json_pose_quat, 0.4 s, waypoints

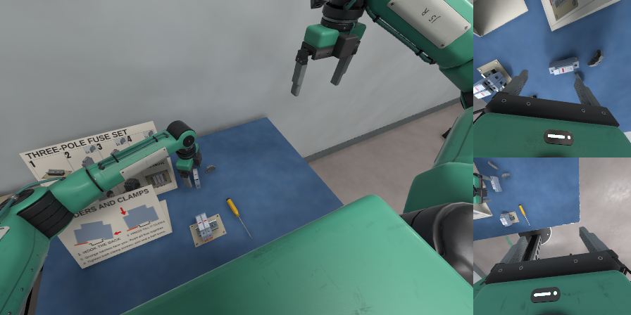R 437 -380 489, 0 0 -100, 0 -100 0, 110. L 585 -45 109, -1 1 -100, 85 -53 -1, 98. Base. Camera 126 -33 725, 58 -25 -77, -40 -92 0
{"right": {"position": [0.437, -0.380, 0.489], "rotation": [0.001, -1.000, 0.000, 0.001], "gripper": 0.110}, "left": {"position": [0.585, -0.045, 0.109], "rotation": [0.005, -0.875, -0.483, 0.004], "gripper": 0.098}, "base": [0.000, 0.000, 0.000]}

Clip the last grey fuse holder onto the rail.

{"right": {"position": [0.437, -0.379, 0.489], "rotation": [0.000, -1.000, 0.000, 0.001]}, "left": {"position": [0.614, -0.050, 0.096], "rotation": [0.005, -0.760, -0.650, 0.000]}}
